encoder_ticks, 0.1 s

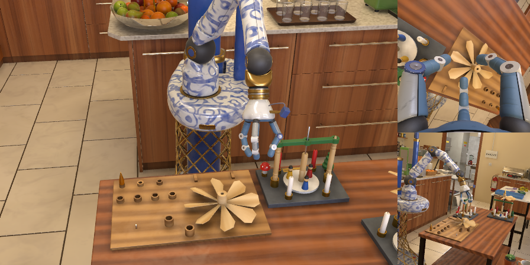R joints -54 27 -36 104 16 28 84, 577 203 188, 45 5 -89, 27 -96 9, 51, tips 0 -34 147, 29 17 146, -29 17 147. Torso joints 523. Base. Camera 1608 121 901, -84 -7 -53, -8 100 0
1436,2359,1634,3231,2235,2365,3008,51,0,-34,147,29,17,146,-29,17,147,523,0,0,2048

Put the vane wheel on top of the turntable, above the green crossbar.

1464,2377,1635,3232,2281,2364,3049,52,0,-34,147,29,17,146,-29,17,147,523,0,0,2048
